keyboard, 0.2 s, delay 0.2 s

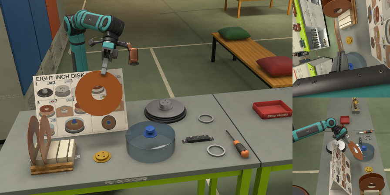R -203 505 1197, -18 72 -67, -16 65 74, 1. Base. Camera 814, -2 47 88, 100 3 0

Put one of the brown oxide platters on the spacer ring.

> d20 f8 w20 q8 j9 x1
